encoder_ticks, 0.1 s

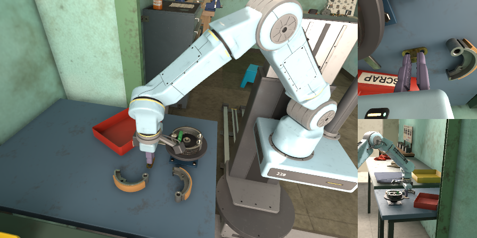R joints 58 41 -7 92 -8 55 6, 315 -498 808, 1 0 -100, 100 2 1, 10. Torso joints 398. Camera 703 -364 1273, -79 -11 -61, -18 98 6
2713,2515,1969,3093,1956,2677,2118,10,398

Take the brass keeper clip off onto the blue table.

2713,2519,1969,3094,1958,2670,2120,0,398
